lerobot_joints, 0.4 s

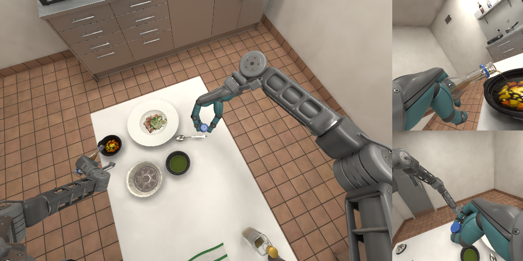R joints 70 21 -78 75 129 -83 -28, 420 25 477, -73 0 -69, -2 100 3, 16, tips 16 32 124, 22 65 125, 4 60 125, -12 58 122. L joints -4 51 -57 67 152 68 -27, 285 610 55, 23 42 -88, -29 -83 -48, 1, tips 14 -13 124, 20 -29 98, 6 -30 89, -9 -30 87. Torso joints 743. Base. Head 11 69. Camera 215 11 981, 35 7 -93, 20 -98 0
{"right_j1.pos": 69.8, "right_j2.pos": 21.4, "right_j3.pos": -78.5, "right_j4.pos": 75.3, "right_j5.pos": 128.8, "right_j6.pos": -83.0, "right_j7.pos": -27.9, "right_grip.pos": 16, "right_thumb_x.pos": 15.6, "right_thumb_y.pos": 31.5, "right_thumb_z.pos": 123.9, "right_index_x.pos": 22.0, "right_index_y.pos": 64.8, "right_index_z.pos": 125.0, "right_middle_x.pos": 4.5, "right_middle_y.pos": 59.8, "right_middle_z.pos": 125.4, "right_ring_x.pos": -12.4, "right_ring_y.pos": 58.3, "right_ring_z.pos": 121.9, "left_j1.pos": -3.5, "left_j2.pos": 51.0, "left_j3.pos": -56.8, "left_j4.pos": 67.3, "left_j5.pos": 151.5, "left_j6.pos": 68.4, "left_j7.pos": -27.1, "left_grip.pos": 1, "left_thumb_x.pos": 14.4, "left_thumb_y.pos": -13.4, "left_thumb_z.pos": 124.1, "left_index_x.pos": 20.2, "left_index_y.pos": -28.7, "left_index_z.pos": 97.6, "left_middle_x.pos": 5.7, "left_middle_y.pos": -29.6, "left_middle_z.pos": 89.0, "left_ring_x.pos": -8.9, "left_ring_y.pos": -30.4, "left_ring_z.pos": 86.5, "t1.pos": 742.8, "forward.pos": 0.0, "left.pos": 0.0, "turn_left.pos": 0.0, "pan.pos": 11.4, "tilt.pos": 68.8}

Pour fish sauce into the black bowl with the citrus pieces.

{"right_j1.pos": 69.8, "right_j2.pos": 21.4, "right_j3.pos": -78.5, "right_j4.pos": 75.2, "right_j5.pos": 128.9, "right_j6.pos": -83.0, "right_j7.pos": -27.9, "right_grip.pos": 1, "right_thumb_x.pos": 21.6, "right_thumb_y.pos": 56.4, "right_thumb_z.pos": 114.0, "right_index_x.pos": 20.1, "right_index_y.pos": 41.5, "right_index_z.pos": 115.3, "right_middle_x.pos": 4.7, "right_middle_y.pos": 59.0, "right_middle_z.pos": 125.1, "right_ring_x.pos": -12.4, "right_ring_y.pos": 58.3, "right_ring_z.pos": 121.9, "left_j1.pos": -4.5, "left_j2.pos": 50.1, "left_j3.pos": -56.2, "left_j4.pos": 65.0, "left_j5.pos": 147.1, "left_j6.pos": 65.9, "left_j7.pos": -17.7, "left_grip.pos": 0, "left_thumb_x.pos": 13.2, "left_thumb_y.pos": -16.4, "left_thumb_z.pos": 124.5, "left_index_x.pos": 20.2, "left_index_y.pos": -24.6, "left_index_z.pos": 93.7, "left_middle_x.pos": 6.0, "left_middle_y.pos": -28.6, "left_middle_z.pos": 85.6, "left_ring_x.pos": -8.4, "left_ring_y.pos": -29.6, "left_ring_z.pos": 81.5, "t1.pos": 742.8, "forward.pos": -0.1, "left.pos": 0.1, "turn_left.pos": 0.0, "pan.pos": 11.4, "tilt.pos": 68.8}
